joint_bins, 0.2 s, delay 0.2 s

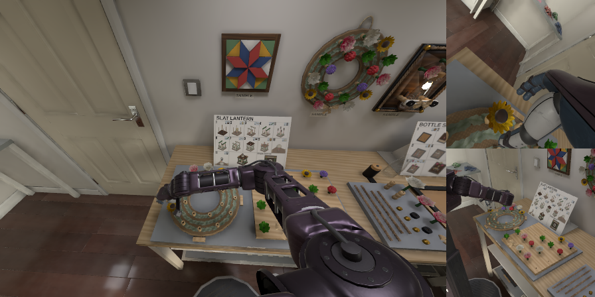R joints 54 27 -82 98 37 -52 21, 485 30 116, 12 -8 -99, 58 81 0, 61, tips 12 2 105, 20 76 106, 5 76 105, -8 34 52, -18 33 48. Torso joints 785. Base. Head -26 44. Camera 125 -38 710, 65 -31 -70, -44 -90 0

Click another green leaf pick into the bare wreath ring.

131 128 130 131 131 124 128 194 128 128 128 128 128 128 128 128 128 128 128 128 128 128 129 128 128 128 128 128 128
